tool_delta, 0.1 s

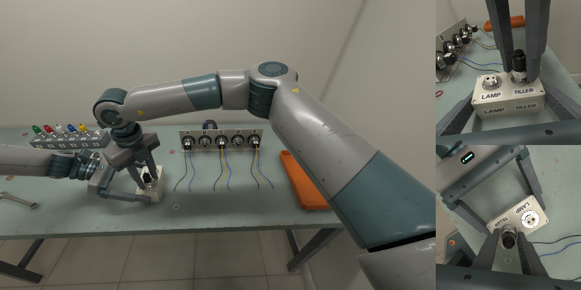R -223 446 332, 0 100 0, 60 0 80, 37. L -235 494 359, 88 47 8, 9 0 -100, 120. Base. Head -5 41. Camera 1322, 0 66 75, 100 0 0

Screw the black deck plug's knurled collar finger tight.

R500500500500500431500 L500500500500500500490 B500500500
